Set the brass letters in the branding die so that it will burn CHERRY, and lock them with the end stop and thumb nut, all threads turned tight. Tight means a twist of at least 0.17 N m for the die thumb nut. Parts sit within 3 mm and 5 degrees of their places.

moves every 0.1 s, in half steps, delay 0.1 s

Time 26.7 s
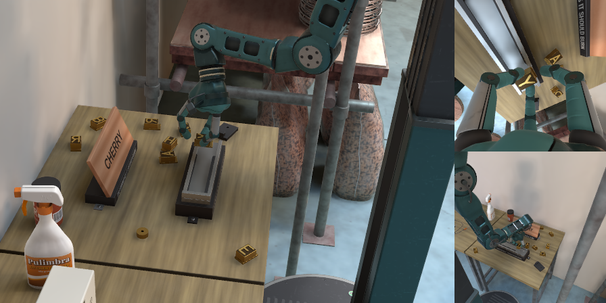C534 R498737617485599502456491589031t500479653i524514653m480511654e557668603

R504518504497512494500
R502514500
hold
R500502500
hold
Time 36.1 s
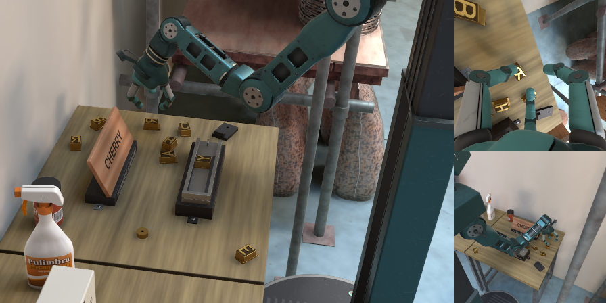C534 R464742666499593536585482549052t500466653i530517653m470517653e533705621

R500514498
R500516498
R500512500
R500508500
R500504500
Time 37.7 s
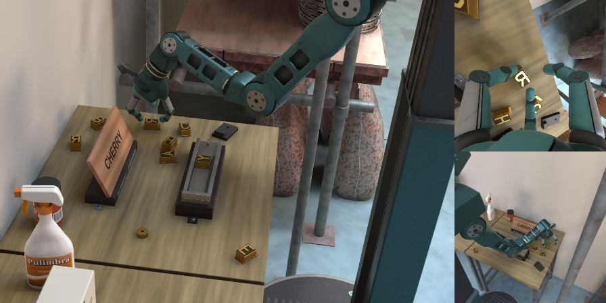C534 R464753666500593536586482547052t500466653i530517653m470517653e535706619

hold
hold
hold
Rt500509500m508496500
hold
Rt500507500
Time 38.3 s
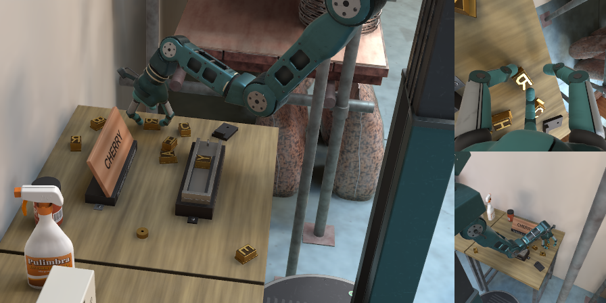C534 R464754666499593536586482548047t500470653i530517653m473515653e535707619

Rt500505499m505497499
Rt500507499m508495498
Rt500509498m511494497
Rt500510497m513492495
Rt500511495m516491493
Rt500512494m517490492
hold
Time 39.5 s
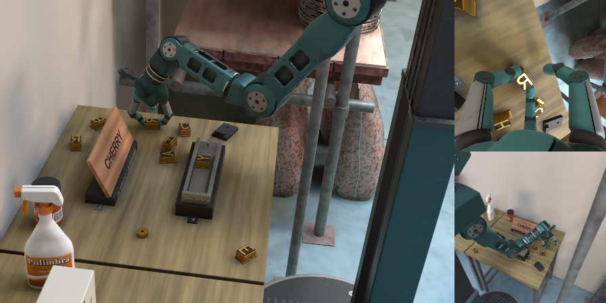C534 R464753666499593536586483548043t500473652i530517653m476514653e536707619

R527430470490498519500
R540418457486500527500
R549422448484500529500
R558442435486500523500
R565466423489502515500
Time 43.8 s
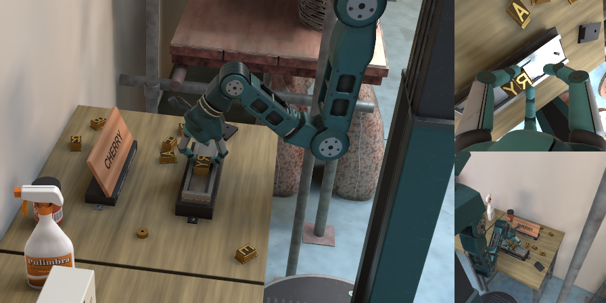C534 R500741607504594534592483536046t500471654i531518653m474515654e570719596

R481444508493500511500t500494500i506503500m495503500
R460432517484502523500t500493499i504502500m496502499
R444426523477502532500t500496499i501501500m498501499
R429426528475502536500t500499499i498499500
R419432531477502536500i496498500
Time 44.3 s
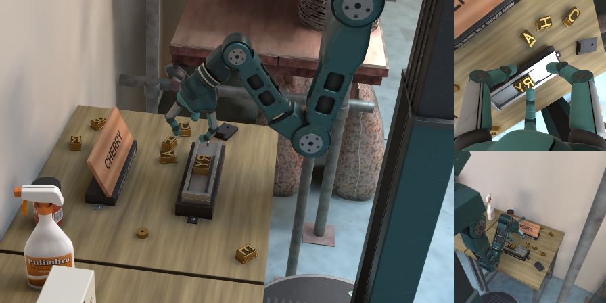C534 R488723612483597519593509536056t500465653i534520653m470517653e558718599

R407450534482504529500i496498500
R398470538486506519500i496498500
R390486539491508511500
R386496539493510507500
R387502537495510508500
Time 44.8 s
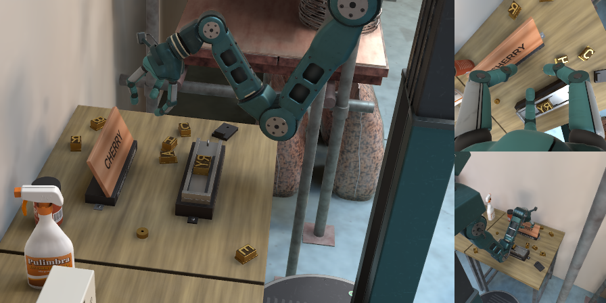C534 R460715621468594509592528528052t500466653i530517653m470517653e540712606

R388506539495510508500
R393516537494510505500
R399532536494508503500
R411558531492506503500
R424578526488506505500
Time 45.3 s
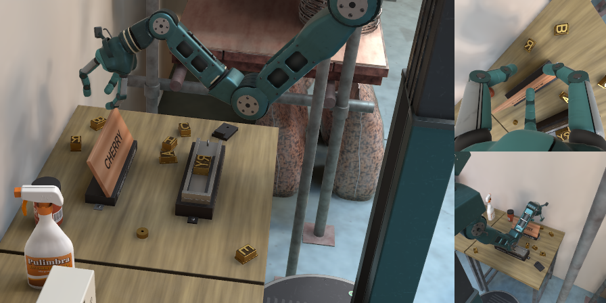C534 R433722631465594505592533519052t500466653i529517653m470517653e525702612

R436588523488504505500
R444586519488502505500
R457574514490502505500
R469558511492502505500
R484540505
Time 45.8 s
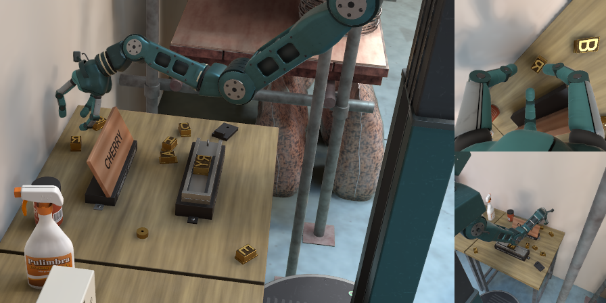C534 R419741635462592495592538512052t500466653i529517653m470517653e518696617

R494524501
R500512498500500502500
hold
hold
hold
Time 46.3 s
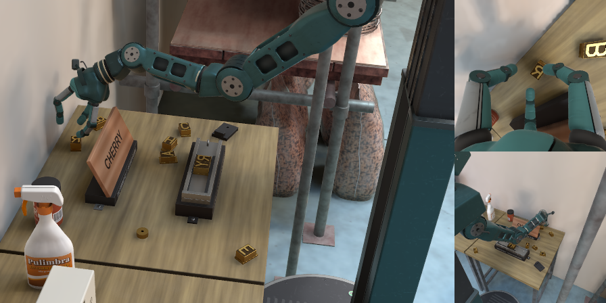C534 R418744636461592495591540511052t500466653i529517653m470517653e518696617

Rt500515502i501500500
Rt500521497
Rt500523496
Rt500525491
Rt500523491
Rt500517492
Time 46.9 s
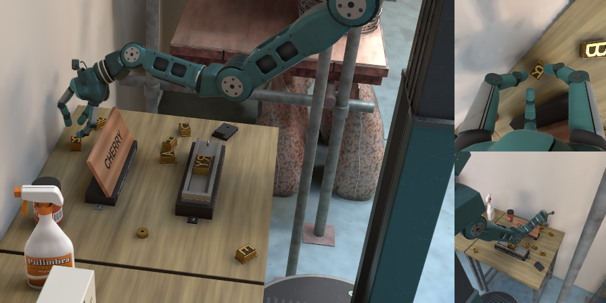C534 R418744636461592495591540512033t500495648i530517653m470517653e518696617

hold
hold
hold
R494510499
R490520499t500502496
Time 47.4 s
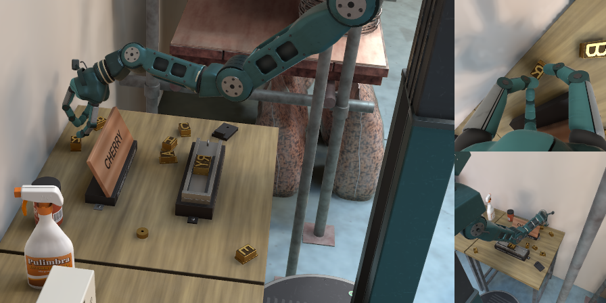C534 R418744636461592495591540512034t500508642i530517653m470517653e518695617

R488528499
R488532499
R492532499t500501497
R498526500t500501497
R502518500t500501497
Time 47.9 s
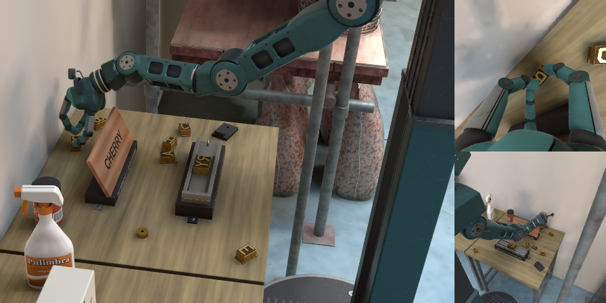C534 R415752635461592495591540512036t500510637i530517653m470517653e514691618

R502512500t500501498
hold
hold
hold
Ri492495500m508495500
hold
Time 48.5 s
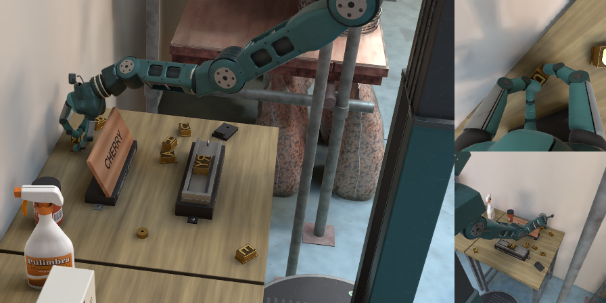C534 R415754635461592495591540512037t500511634i530517653m470517653e514691618

Rt500500501
Ri494497499
Rt500499502i492495498m506496499
Ri490494496m508495497
Ri488493495m511494496
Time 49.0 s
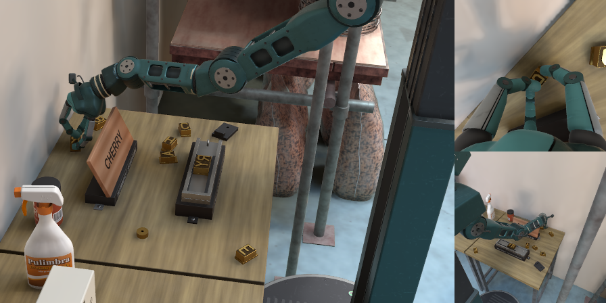C534 R415754635461592495591540512028t500511636i524514654m475514654e514691618

Rt500501498i486492494m513493495
Rt500501497i485492493m514492494
Ri485491492m516491492
hold
hold
hold
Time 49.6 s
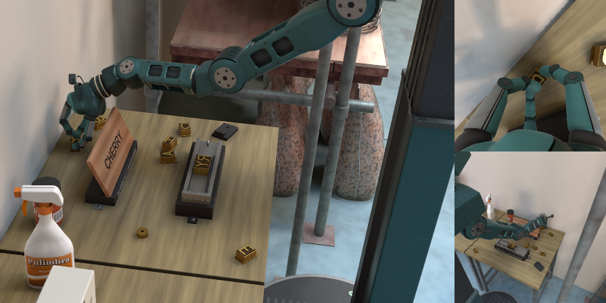C534 R415755635461592495591540512027t500511633i524514653m476514653e514691618

Ri498499500m502499500
Ri496498500m503498500
R500496500i494497499m505497499
R500498500t500500501i491495498m508496498
Ri489493497m510494497
Ri487492495m512493495
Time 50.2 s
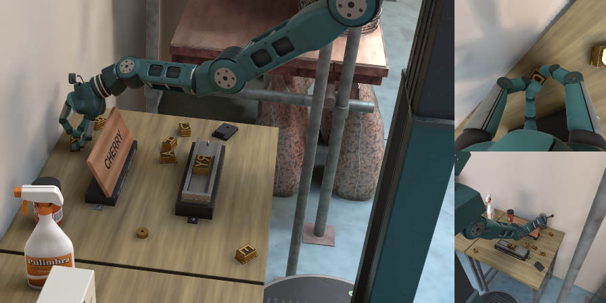C534 R415754635461592495591540512028t500511634i524514654m476514654e514691618

hold
R500496500
R500488500t500499502i498499498m503498498e502492500
R500478500i497498497m505497498e500480500
R500466500i495497496m507496496e500466500
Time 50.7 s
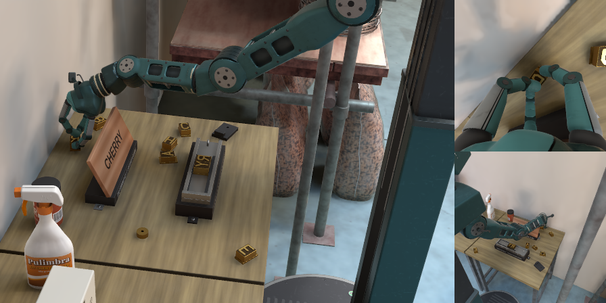C534 R415752635461592495591540512028t500511636i525514653m475514653e514689618

R500454500t500501498i492496495m510494495e502464498
R500444500t500501497i490494494m512493494e506466499
R502450500i487493494m513493494e504466498
R502458500e502462500
R502460500e502460500
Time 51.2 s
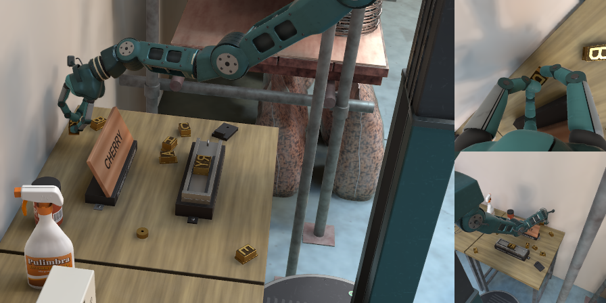C534 R415740635461592495591540512028t500511633i525514651m477513652e515680618

R500460500e500458500
R500458500e500458500
R500460500e500460500
R500462500e500462500
R500462500e500462500
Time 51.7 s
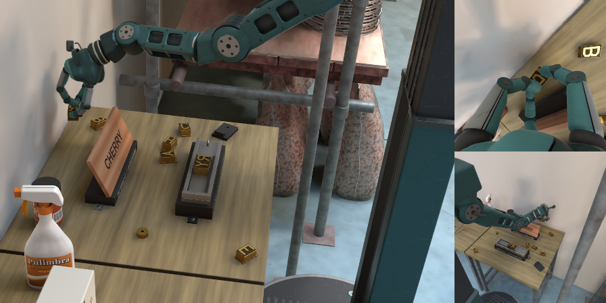C534 R415730635461592495591540512028t500511633i525514651m477513652e514669618

R500458500e502462500
R502458500e502462500
R502458500e502462500
R502460500e500460500
R500458500e500458500
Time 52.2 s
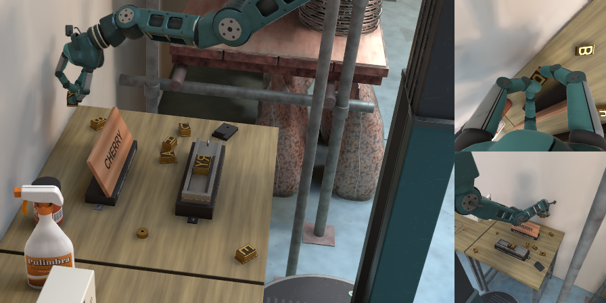C534 R415719635461592495591540512028t500511633i525514651m477513652e515659618

R500460500e500458500
R500460500e500460500
R500460500e500462500
R500460500e500462500
R500462500e500462500
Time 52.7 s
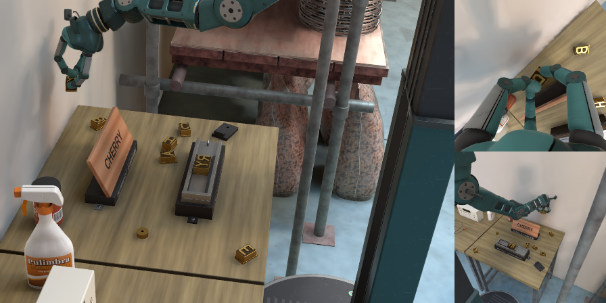C534 R415709635461592495591540512028t500511633i525514651m477513652e514648618

R502470500e498460500
R502480500e498464500
hold
hold
hold
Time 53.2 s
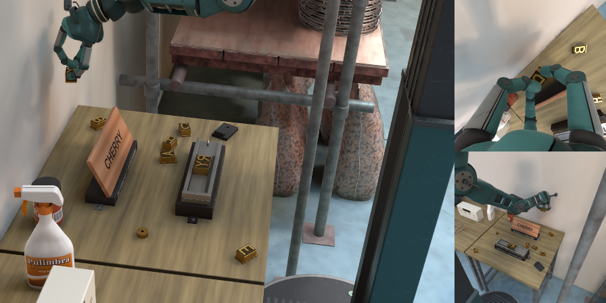C534 R415705635461592495591540512028t500511633i525514651m477513652e514642618

hold
R500496500
R504498498502498500500
R516502495504494500500
R535510491508486499500
R561518485518476498500
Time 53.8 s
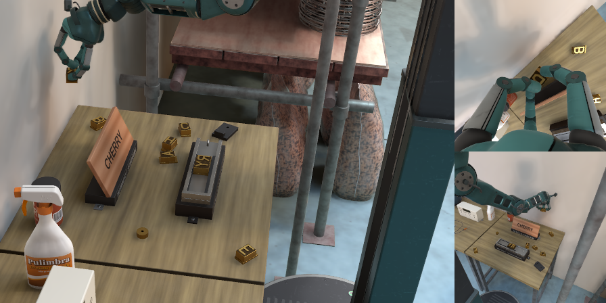C534 R418705635461592496591539515028t500511633i525514651m477513652e518646617

R584526479524468496500
R601532474526462496500
R603532475526460498500
R603532473520458498500
R604530475516456495500
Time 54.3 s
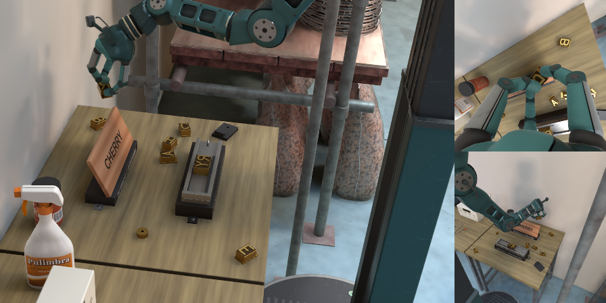C534 R441713629463593504581530551028t500511633i525514651m477513652e540662610

R604522475514454495500i497498502m502499501
R604514475512454495500i494497502m503498501
R606506475512454495500i491495502m504498501
R606504475509454493500i490494500m507496499
R604516475501452490500i499499499m501499499
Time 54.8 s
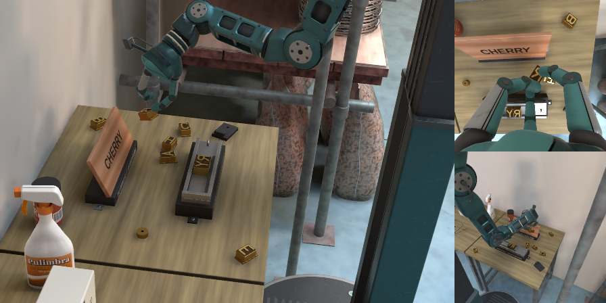C534 R470718622465594501553519583022t500511633i519511654m479512653e559668604

R596528478491454485500t500500501i503502499m499501500
R584542483478456480500i505503499m497502500
R573554486468458475500
R561558489466464477500t500499502i502501500
R551556492469470481500
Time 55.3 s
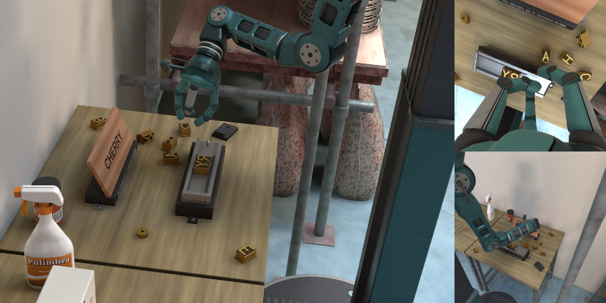C534 R493728616483595475520528594024t500511634i521512653m478513653e557667608

R537550493479480486500t500499502
R523540494487488493500
R510526497t500501498
R504514500t500501497
hold
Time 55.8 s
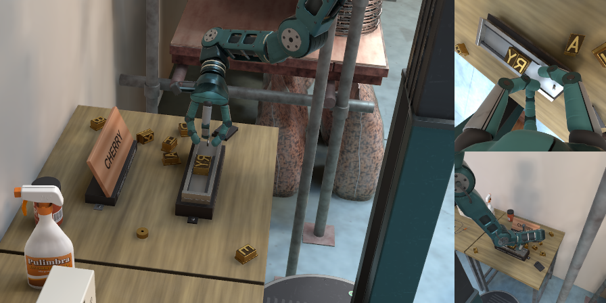C534 R501738614495591460510541591024t500511635i521512653m478513653e551664615

R500502500
hold
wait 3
R500500500
R500502500t500500501
hold
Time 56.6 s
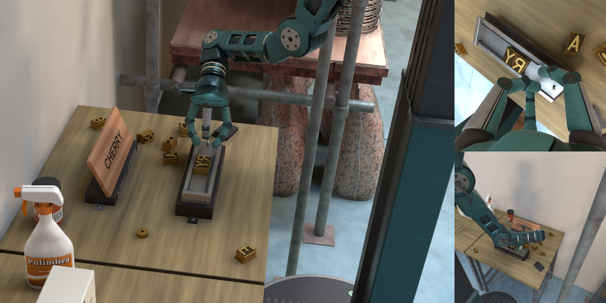C534 R501739614495591460510540591024t500511634i521512653m478513653e551664615

hold
Rt500497504i498499500m503498500
R498494500504496504500t500469518i497498500m504498500
R496486502507492511500t500467517i502501500m499501500
R494480505516484523500t500467512i507504500m493504500
R489478509527476536500t500479503i510506500m490506500
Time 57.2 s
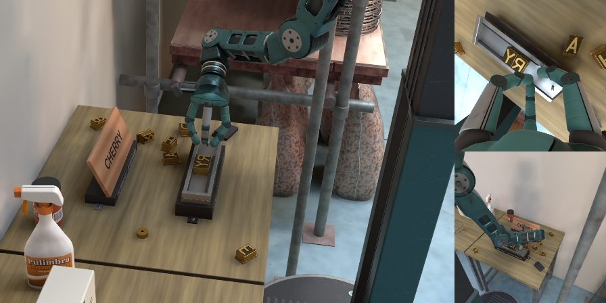C534 R500737615491593463504537593025t500484651i520512653m480512653e554666612

R487476511539466541500
R483476513547460540500
R479476514551456534500t500496500
R475476516552452526500
R474474518548446520500
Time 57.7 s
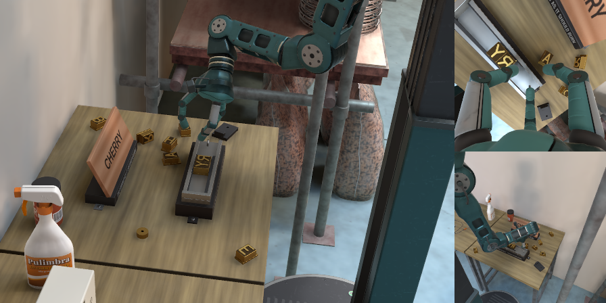C534 R495731619466594493464494593050t500467652i530517653m470517653e563669602

R472472522547444516500
R472470522543442514500
R472470522541440511500
R470470524544440508500
R470470524544440506500
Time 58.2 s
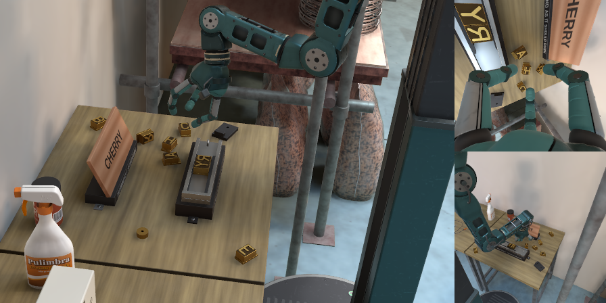C534 R487723625452587508427455552051t500466652i530517653m470517653e561669601

R470470524544442502500
R470470524544442498500
R470470524541442491500
R468468523539440485500
R468470523536440479500
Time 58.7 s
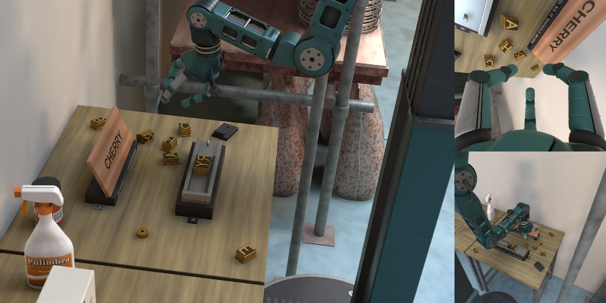C534 R479715632448584514415449487051t500466652i530517653m470517653e555667601

R468470523532442475500
R470470524523442468500
R472472522513444461500
R472474520502446456500
R472476520494448453500
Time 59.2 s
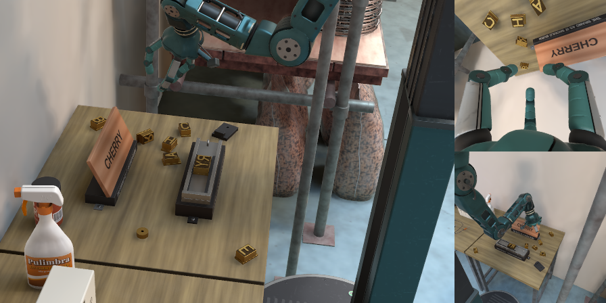C534 R472707638467594508427480435051t500466652i530517653m470517653e538661606

R474478520488450455500
R476480518485452459500
R479480516487454465500
R481480514488456473500
R487486511491466483500
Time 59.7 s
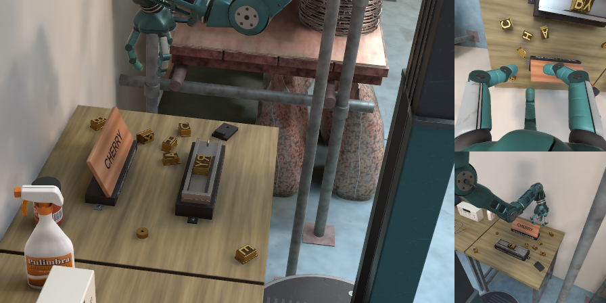C534 R466702642505599490458493410051t500466652i530517653m470517653e518647613

R491492507495478492500
R496496504
R498496500498498500500
hold
R500500500500500500500
